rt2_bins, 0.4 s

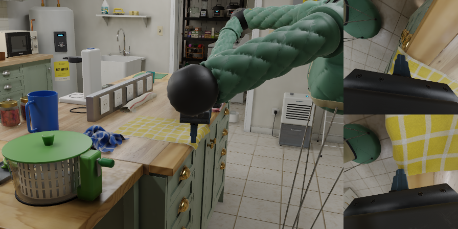R 574 -133 934, 0 0 -100, 100 -1 0, 0. L 572 119 934, 0 0 -100, 97 24 0, 0. Base. Camera 259 1327 1400, 31 -91 -28, -95 -32 2

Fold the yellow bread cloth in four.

0 125 123 140 133 101 155 230 126 132 140 128 99 90 220 128 128 128
